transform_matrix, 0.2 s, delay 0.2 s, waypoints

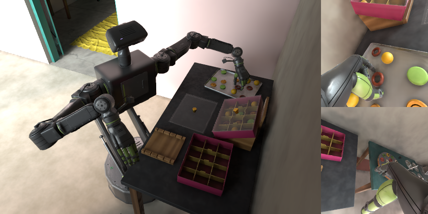R 423 -249 238, 0 0 -100, 100 0 0, 96, tips 15 -12 123, 21 106 124, 4 106 125, -13 107 122, -28 104 102. L 285 677 19, 0 -1 -100, -97 25 -1, 34, tips 15 -13 125, 15 -80 125, 6 -44 74, -10 -40 66, -21 -39 60. Base. Camera 985 -504 1053, -58 44 -69, 61 79 -2
right matrix: 0.000 1.000 -0.002 0.423 1.000 0.000 0.000 -0.249 0.000 -0.002 -1.000 0.238; gripper: 0.096; thumb: 0.015 -0.012 0.123; index: 0.021 0.106 0.124; middle: 0.004 0.106 0.125; ring: -0.013 0.107 0.122; little: -0.028 0.104 0.102
left matrix: -0.254 -0.967 0.005 0.285 -0.967 0.254 -0.009 0.677 0.007 -0.007 -1.000 0.019; gripper: 0.034; thumb: 0.015 -0.013 0.125; index: 0.015 -0.080 0.125; middle: 0.006 -0.044 0.074; ring: -0.010 -0.040 0.066; little: -0.021 -0.039 0.060
base: 0.000 0.000 0.000

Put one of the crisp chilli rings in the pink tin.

right matrix: 0.001 1.000 -0.002 0.422 1.000 -0.001 0.002 -0.249 0.002 -0.002 -1.000 0.238
left matrix: -0.253 -0.967 0.006 0.285 -0.967 0.253 -0.008 0.677 0.007 -0.008 -1.000 0.018; gripper: 0.025; thumb: 0.015 -0.019 0.125; index: 0.015 -0.075 0.125; middle: 0.006 -0.043 0.074
